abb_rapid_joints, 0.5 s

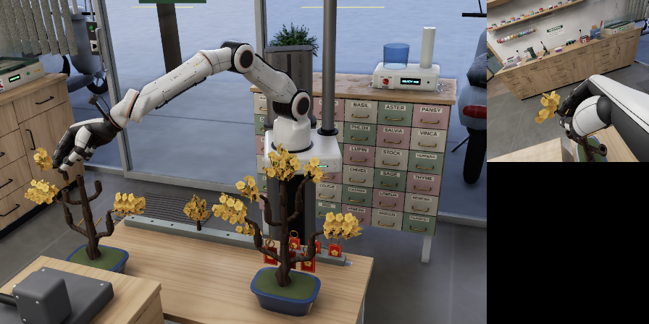R joints 45 42 62 138 -52 -27, 593 -714 412, 54 -51 -66, -72 -70 -5, 4, tips 21 53 176, 34 77 178, 9 79 178, -14 60 80, -31 59 72. Torso joints 574. Base. Camera 1921 -73 1033, -90 -6 -43, -4 100 -6
MoveAbsJ [44.9,42.4,61.7,138.1,-52.5,-26.8], vmax, fine, tool0;
g_MoveTo 3.8;
Set_thumb [21.5,53.1,176.0];
Set_index [33.7,77.2,177.9];
Set_middle [9.0,79.1,177.8];
Set_ring [-14.2,60.3,79.7];
Set_little [-30.9,59.3,72.4];
Set_torso [574.4];
Set_base [0.0,0.0,0.0];

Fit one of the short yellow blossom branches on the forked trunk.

MoveAbsJ [44.1,45.1,56.2,139.9,-53.9,-28.7], vmax, fine, tool0;
g_MoveTo 0.0;
Set_thumb [26.6,91.2,158.8];
Set_index [29.2,57.6,169.1];
Set_middle [6.9,60.3,167.9];
Set_ring [-14.4,60.7,79.3];
Set_little [-30.3,59.3,72.4];
Set_base [-0.1,0.0,0.0];
